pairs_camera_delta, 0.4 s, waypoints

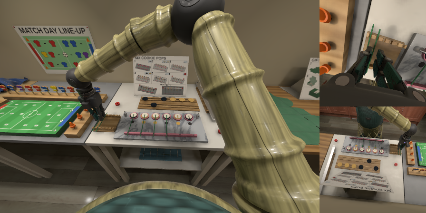R -342 53 606, 0 75 66, 100 3 -4, 15. Camera 502, 0 -76 -66

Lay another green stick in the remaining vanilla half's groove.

position x=-1 y=+11 z=+7 rotation rx=-0.5 ry=-0.3 rz=-0.3 grip=-6
